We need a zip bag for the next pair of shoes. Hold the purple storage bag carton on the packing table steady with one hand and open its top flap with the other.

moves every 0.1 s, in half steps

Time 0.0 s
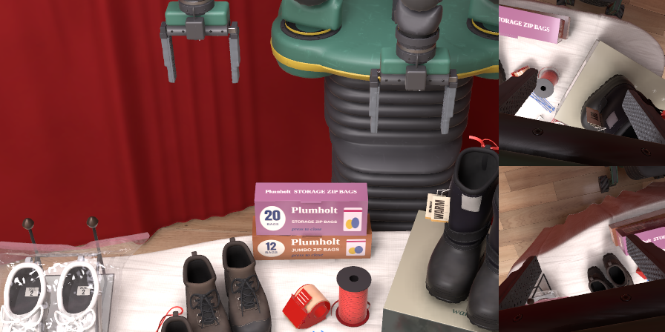C539 R470711581500600500600500492110e517613636 L562716542500600500600500492110e603622603

R502496502 L502498502
R504500500502506498500 L498498504502494500500
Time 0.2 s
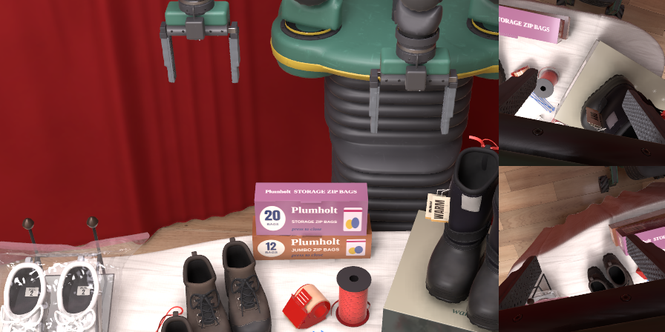C539 R470711581500600500600500492110e517613636 L562716542500600500600500493110e603622603

R506504496507514492500 L494500506506484500500
R509512487511522489500 L483504509510474499500
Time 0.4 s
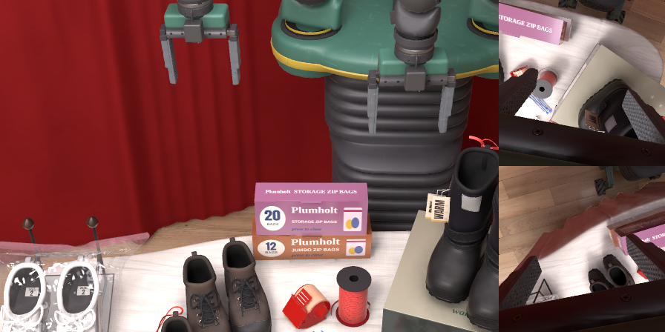C539 R470712581502600502599498487110e516613633 L561716542500600502600500498110e602622603

R510522477513528487500 L471510512514468499500
R512530471513530485500 L463512513516464499500
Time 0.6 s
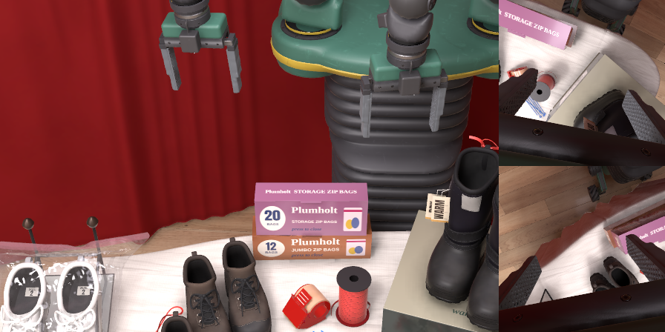C539 R471715577509599508596493474110e513614627 L557718544500600508599499513110e599624600

R514532471513532485500 L461514515516464499500
R516532475513532485500 L463514517514464499500e484524469
